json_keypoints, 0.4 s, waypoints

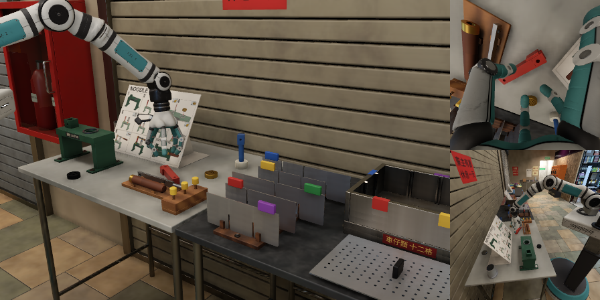R 642 304 93, 6 -15 -99, 93 38 0, 60, tips 0 -37 146, 112 -37 129, 23 31 147, -23 31 146, -112 -37 129. Base. Camera 832 -1269 615, 1 95 -31, 100 -2 -2
{"arm": {"points": [635.1, 322.1, 211.9, 605.2, 289.4, 93.5, 679.1, 319.4, 93.4], "thumb": [0.0, -37.5, 146.3], "index": [112.3, -37.0, 129.3], "middle": [22.5, 30.5, 146.6], "ring": [-22.7, 30.7, 146.5], "little": [-112.3, -37.0, 129.3]}, "base": [0.0, 0.0, 0.000]}

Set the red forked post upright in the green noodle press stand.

{"arm": {"points": [635.8, 321.0, 200.3, 606.5, 288.5, 82.0, 678.9, 317.8, 81.7], "thumb": [0.0, -35.5, 146.3], "index": [111.8, -36.5, 130.1], "middle": [20.5, 29.0, 146.6], "ring": [-21.3, 29.2, 146.5], "little": [-111.8, -36.4, 130.1]}, "base": [0.1, 0.1, 0.000]}
